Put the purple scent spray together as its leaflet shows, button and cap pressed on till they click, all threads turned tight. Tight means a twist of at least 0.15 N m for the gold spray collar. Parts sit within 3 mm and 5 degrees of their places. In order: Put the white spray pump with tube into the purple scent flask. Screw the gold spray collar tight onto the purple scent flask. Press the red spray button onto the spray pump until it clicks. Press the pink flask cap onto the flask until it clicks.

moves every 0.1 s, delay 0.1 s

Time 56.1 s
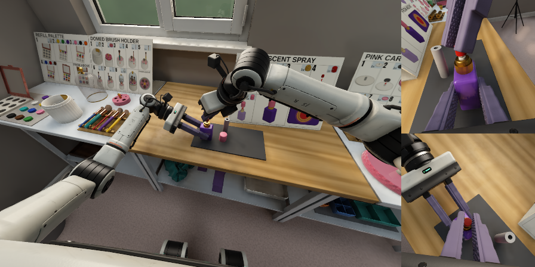C547 R503582351472583548587500550014e589543289 L507602349588542478476500403034e424585293

hold
hold
R500503499
R500501499
R500499499
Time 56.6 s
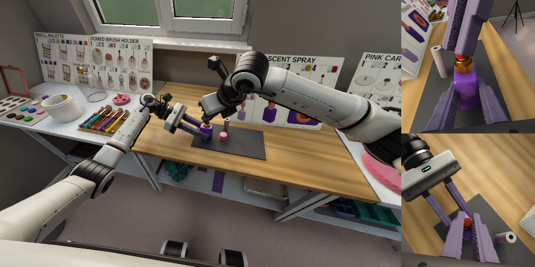C547 R503583350473583548587500550014e589544289 L507602349588542478476500403034e424585293

R500497500
hold
hold
hold
R500500499500501500531
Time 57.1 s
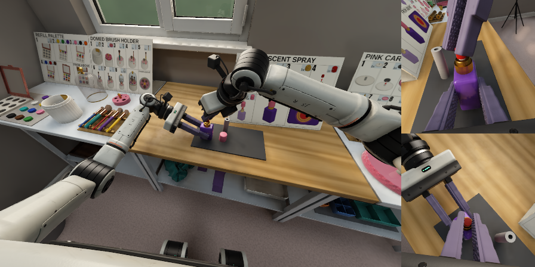C547 R503582351473584547587500550014e589543289 L507601349588542478476500403034e425585293

R500501499
hold
hold
R500500500
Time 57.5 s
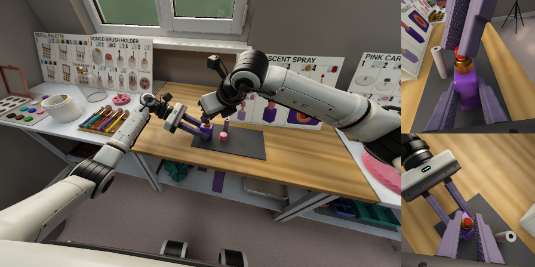C547 R503582350473584548587500549033e588544289 L507602349588542478476500403034e424585293

hold
hold
hold
R501490500
R503482499500501500500
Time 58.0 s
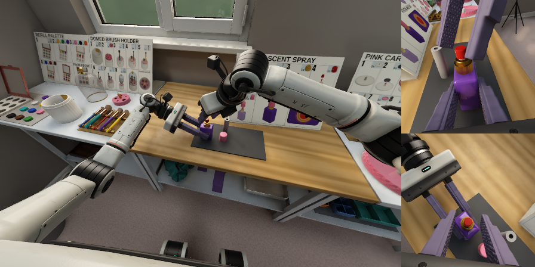C547 R503581350473584548587500549045e588543290 L507602349588542478476500403034e424585293

R512483498500502500500
R521492497500503501500
R530507495501505501500
R533522494501505500500
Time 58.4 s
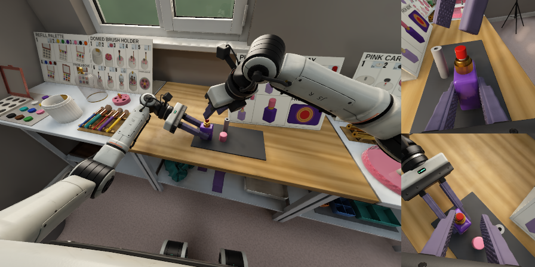C547 R510577349474583549589500546045e592541288 L507602349588542478476500403034e425585293

R528533495500504500500
R520537498500504500500
R510531499500503500500
R503522499
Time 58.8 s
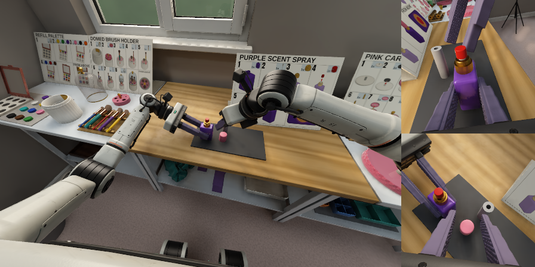C547 R521591348477583551592500540045e602548281 L507602349588542478476500403034e424585293

R500511500
R500503500
hold
hold
R500508500
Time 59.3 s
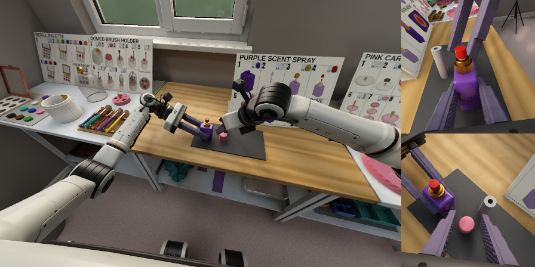C547 R521595347478583551592500540045e602551280 L507602349588542478476500403034e425585293

R500515500
R500518500
R500515500
R500509499
